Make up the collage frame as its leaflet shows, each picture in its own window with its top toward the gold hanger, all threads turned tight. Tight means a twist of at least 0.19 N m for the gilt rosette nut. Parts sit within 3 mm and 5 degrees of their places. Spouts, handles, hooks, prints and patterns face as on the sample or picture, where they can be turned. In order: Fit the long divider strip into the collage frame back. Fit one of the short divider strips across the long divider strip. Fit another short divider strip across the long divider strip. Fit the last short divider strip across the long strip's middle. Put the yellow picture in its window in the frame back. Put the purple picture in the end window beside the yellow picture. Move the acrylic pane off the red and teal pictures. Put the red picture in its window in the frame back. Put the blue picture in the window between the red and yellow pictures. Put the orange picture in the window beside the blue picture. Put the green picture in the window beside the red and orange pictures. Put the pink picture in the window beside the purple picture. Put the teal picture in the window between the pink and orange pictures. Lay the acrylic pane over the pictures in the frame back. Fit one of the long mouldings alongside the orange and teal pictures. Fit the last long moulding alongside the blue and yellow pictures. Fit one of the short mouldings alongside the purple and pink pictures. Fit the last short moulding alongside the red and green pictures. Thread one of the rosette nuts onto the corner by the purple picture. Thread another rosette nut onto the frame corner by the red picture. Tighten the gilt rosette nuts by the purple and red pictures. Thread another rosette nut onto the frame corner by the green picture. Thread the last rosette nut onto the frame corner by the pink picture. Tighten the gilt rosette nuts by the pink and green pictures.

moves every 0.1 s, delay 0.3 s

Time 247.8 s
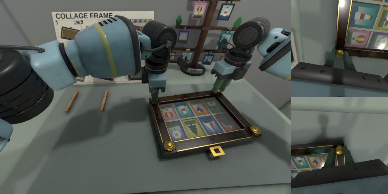C544 R574577340500600501599500511025e621541282 L507578329500600500486500401026e445529285

R499500500500558502500 L501500499500558499500
R499500500500558502500e501500499 L501500499500558500500
R500500500501557501500 L501500499500557500500
R500500500501557501500 L501500499500557500500
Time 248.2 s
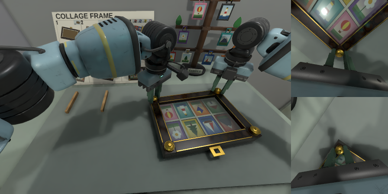C544 R574578340500600500573500432025e621541282 L508579329500600501415500447026e444529285

R500500500501557501500 L501500499500557500500
R499500500501558501500e501499499 L501500499500558500500
R500500500501554501510 L501500499500554500510
R500500500501534501509 L501500499500534500508
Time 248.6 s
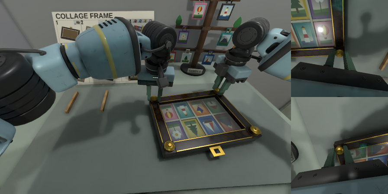C544 R574578340500600500496500400025e621542282 L508579329500600501404500529026e445530285

L501500499500512500500
L500500500500502500500
R500500500500496500500 L499500501500496500500
R500500500500476500500 L499500500500476500500
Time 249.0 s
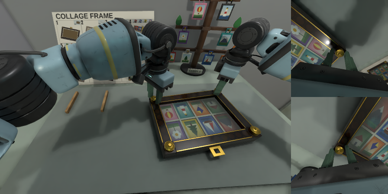C544 R574578340500600501439500421034e621542282 L508579329500600501439500579034e445531286

R500500500500455499500 L500500500500454500500
R500500500500445499500 L500500500500444500500
R500500500500442499500 L500500500499442500500
R500500500500443499500 L500500500499443500500
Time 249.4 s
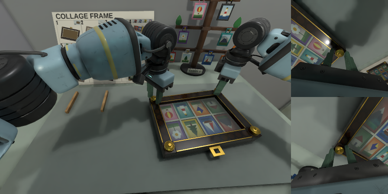C544 R574578340500600501459500409034e621542282 L508579329500600501423500563034e445531286

R500500500500443499500 L500500500500443500500
R500500500500443499500 L500500500500443500500
R500500500500442499500e501497500 L500500500500442500500e499496499
R500500500500442499500 L500500500500443500500
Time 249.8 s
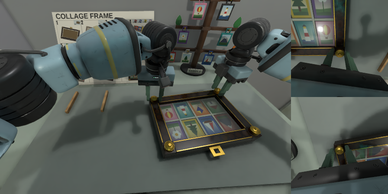C544 R574578340500600501542501409034e621543282 L508579329500600500402500483034e445530286

R500499500500442499500 L500500500500442500500
R500500500500443499500 L500500500500442500500
R500500500499443499500e500497500 L500500500500443500500
R500500500499443499500 L500500500500443500500
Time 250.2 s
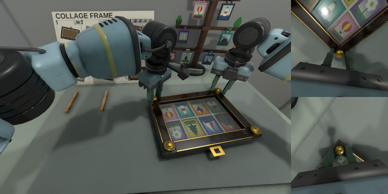C544 R574577340500600501596500473034e621542282 L508578329500600500449500414034e445529285

R500499500500443499500 L500500500500443500500
R500500500500442499500 L500500500500442500500
R500500500500442499500e501498499 L500500500500442500500
R500501500500442499500 L500500500500443500500
